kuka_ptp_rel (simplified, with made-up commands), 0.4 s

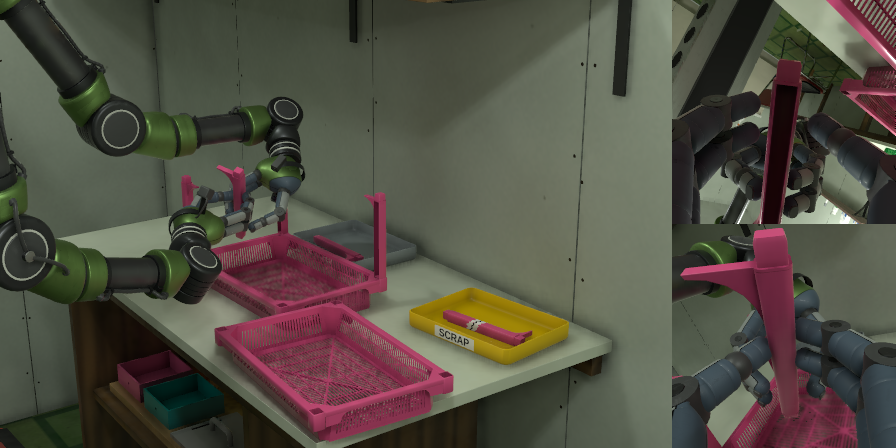R joints -36 0 74 122 -60 -23, 467 189 221, 68 72 14, 72 -62 -30, 13, tips 0 -16 144, 12 14 146, -12 14 146. L joints 19 25 65 50 -108 160, 483 233 173, -68 -53 -51, 72 -61 -34, 32, tips 0 25 146, 12 -24 147, -12 -24 147. Torso joints 732. Base. Camera 253 -1589 758, 20 93 -31, 98 -22 -2

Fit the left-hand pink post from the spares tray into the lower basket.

R: PTP_REL {A1 0.82, A2 -3.73, A3 5.66, A4 -2.99, A5 3.79, A6 3.16}
R: GRIP(0.0)
L: PTP_REL {A1 -0.37, A2 -1.28, A3 5.93, A4 -2.02, A5 -0.96, A6 -2.80}
L: GRIP(31.9)
